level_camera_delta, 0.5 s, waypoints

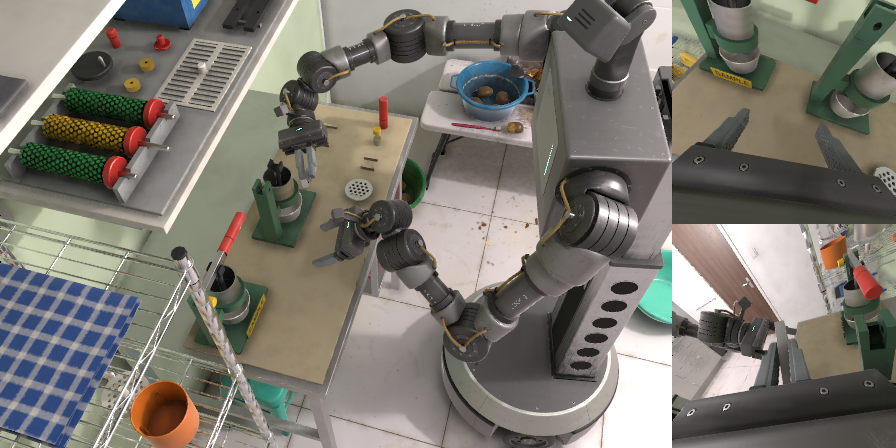R -151 1124 979, 9 24 -97, -96 27 -3, 14. L -122 1230 849, -76 64 12, 16 0 99, 92. Base. Camera 1371, -6 80 59, 100 7 0

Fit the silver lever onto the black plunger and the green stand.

R416483518550524518494 L500500500 B500500500
